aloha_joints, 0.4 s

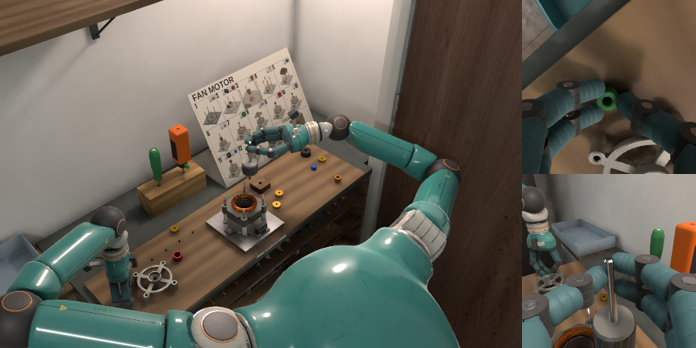R joints 57 76 -14 110 140 -37 37, 544 -138 237, 33 94 -7, 94 -33 0, 2, tips 0 -9 145, 12 10 146, -12 10 146. L joints 119 87 -93 117 -80 79 24, 455 283 29, -4 2 -100, 87 -49 -4, 9, tips 0 14 145, 12 -11 146, -12 -12 146. Torso joints 369. Base. Camera -371 440 1046, 64 -42 -64, -56 -83 -1
[2.079, 1.525, -1.619, 2.043, -1.390, 1.378, 0.423, 0.07, 0.000, 0.014, 0.145, 0.012, -0.011, 0.146, -0.012, -0.012, 0.146, 1.001, 1.323, -0.244, 1.918, 2.441, -0.649, 0.638, 0.01, 0.000, -0.009, 0.145, 0.012, 0.010, 0.146, -0.012, 0.010, 0.146, 0.369, 0.000, 0.000, 0.000]

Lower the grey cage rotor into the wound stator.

[2.077, 1.525, -1.621, 2.043, -1.391, 1.379, 0.423, 0.00, 0.000, 0.010, 0.143, 0.012, -0.008, 0.145, -0.012, -0.009, 0.145, 0.970, 1.317, -0.304, 2.083, 2.360, -0.508, 0.690, 0.00, 0.000, 0.013, 0.132, 0.012, -0.008, 0.138, -0.012, -0.007, 0.138, 0.369, 0.000, 0.000, 0.000]
